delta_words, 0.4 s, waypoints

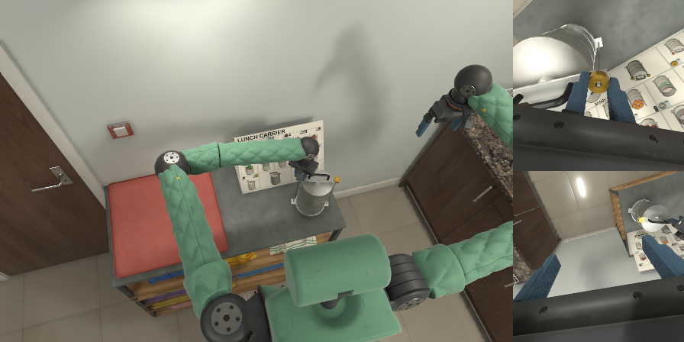R 593 917 699, 0 100 0, -97 0 -23, 110. L 227 1358 777, 0 100 0, -86 0 51, 25. Base. Camera 1611, 3 86 51, 100 -3 0

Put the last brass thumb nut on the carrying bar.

R away 1 tipaway 0 L left 1 down 2 cw 51 close 25 B500500500
